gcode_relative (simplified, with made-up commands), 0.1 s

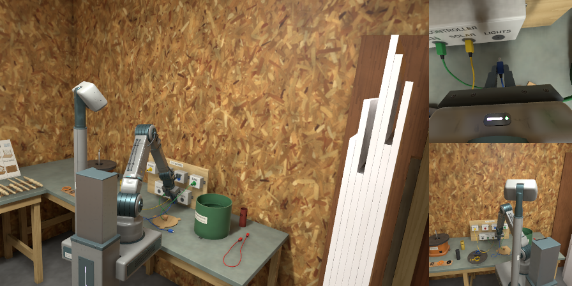R 597 37 81, 43 -9 -90, -21 -98 0, 14. Base. Camera -1052 -821 892, 91 34 -22, 37 -93 8

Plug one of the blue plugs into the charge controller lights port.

G91 G1 X0.9 Y-0.3 Z-0.9 A0.0 B0.0 C0.0 S0.0
